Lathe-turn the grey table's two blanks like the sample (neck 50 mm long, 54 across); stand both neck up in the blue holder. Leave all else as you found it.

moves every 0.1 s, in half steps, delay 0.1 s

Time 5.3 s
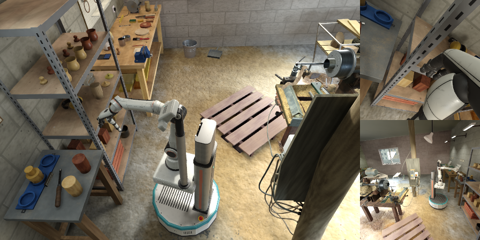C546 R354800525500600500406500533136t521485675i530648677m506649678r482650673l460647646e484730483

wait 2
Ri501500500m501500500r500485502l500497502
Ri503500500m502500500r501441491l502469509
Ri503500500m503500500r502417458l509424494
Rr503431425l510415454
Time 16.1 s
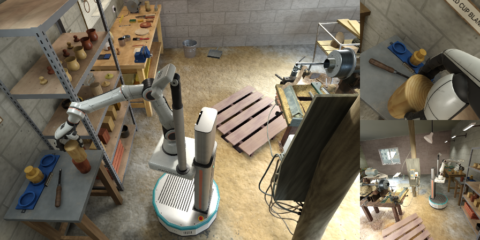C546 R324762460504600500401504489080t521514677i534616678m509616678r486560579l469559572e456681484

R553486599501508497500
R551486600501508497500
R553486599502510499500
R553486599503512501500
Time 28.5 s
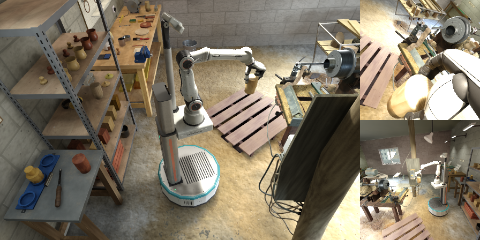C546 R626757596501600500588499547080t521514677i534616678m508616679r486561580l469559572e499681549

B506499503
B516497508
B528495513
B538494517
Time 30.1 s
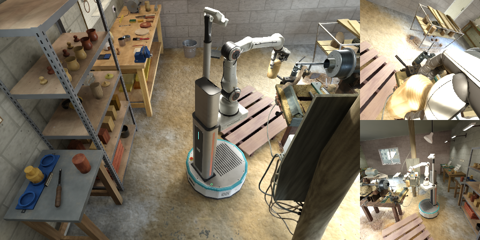C546 R686757647501600500574500568080t521514677i534616678m508616679r486561580l469559572e574681570

Rt502530496m500484496 B516497507
hold
hold
hold
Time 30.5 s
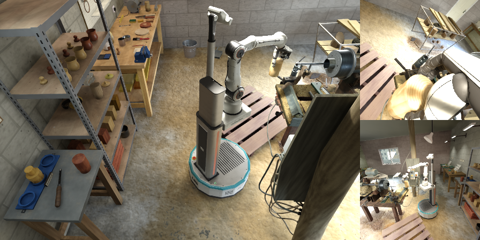C546 R689757650501600500573499569080t521514677i534616678m508615678r486561580l469559572e578681572

hold
hold
hold
hold
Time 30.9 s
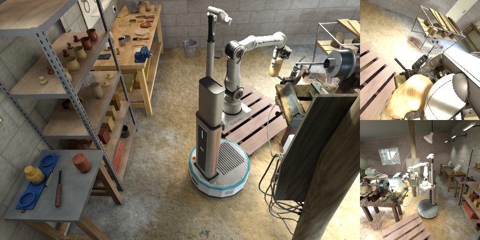C546 R688757650501600500573499569080t521514677i534616678m508615678r486561580l469559572e578681572

R503496496504502494500
R508496494510506488500
R509496491513508482500
R512496489514510479500
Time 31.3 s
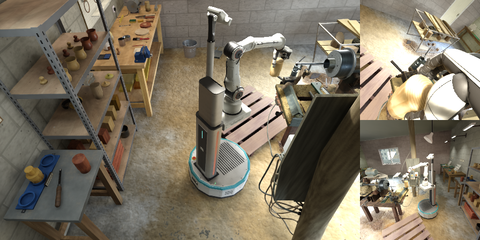C546 R690757650507600504574492566080t521514677i534616678m508615678r486561580l469559572e576681570

R513496491514510479500
R515498490516512478500
R513498491516512478500t503531496i498485498
R514498493514510479500
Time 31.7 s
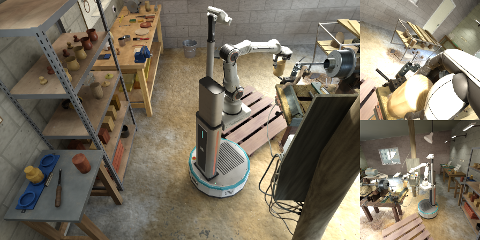C546 R695757648526595515577470557080t521514677i534615678m508615678r486561580l469559572e568683566

R514498493512510480500
R516500492512510480500
R516498492514510479500
R516498492512510480500
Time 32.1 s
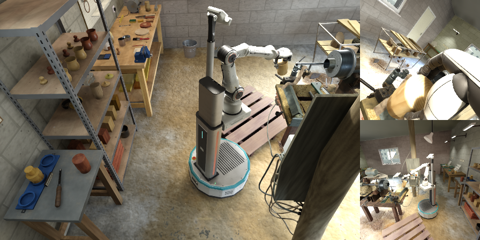C546 R699757647541589522575454547080t522513677i533615678m508615678r486561580l469559572e565684564

R516500492512510483500
R518500491512510483500
R518500491511510481500
R516500492509510482500
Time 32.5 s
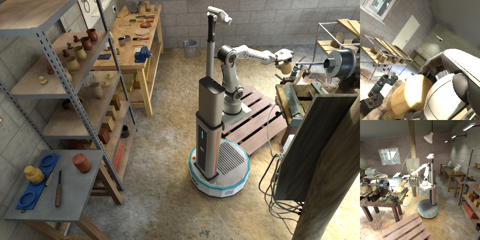C546 R703757646554580526571441537080t522513677i533615678m508615678r486561580l469559572e566684564

R515500495509510482500t501532496m501486497
R518498495509510482500
R521494496506510481500
R521486498508508480500
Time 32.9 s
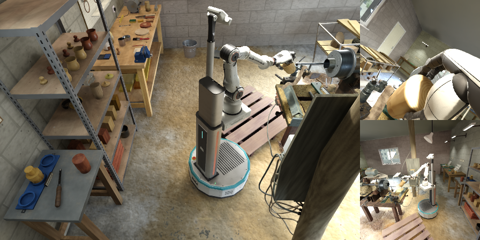C546 R708757645566571526565430528080t522513677i534615678m509615678r486561580l469559572e571682566

R522484500508508480500
R522486500505510479500
R521492498503510480500
R518498495502508481500
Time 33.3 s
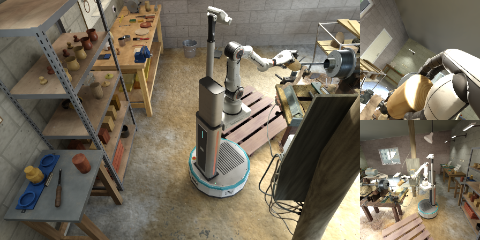C546 R714754645577560524556420520080t522513677i534615678m509615678r486561580l469559572e579680571

R515502495502508481500
R513506495500508482500
R514512493498510483500
R513516491497510481500
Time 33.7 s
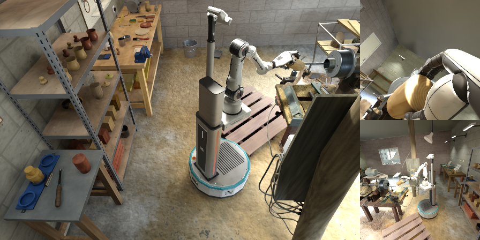C546 R718756644585550518547414517080t522513677i534615678m509615678r486561580l469559572e589680578

R512514494495508482500
R513510495495508480500
R515504495494508479500
R518502495494508479500
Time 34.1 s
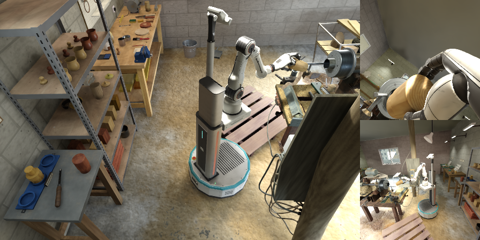C546 R720758643591540512538409518080t522513677i534615678m509615678r486561580l469559572e598680584

R521498496494508479500
R518500495493508477500
R518500495493508477500
R519502497491508478500t500532496i499486499
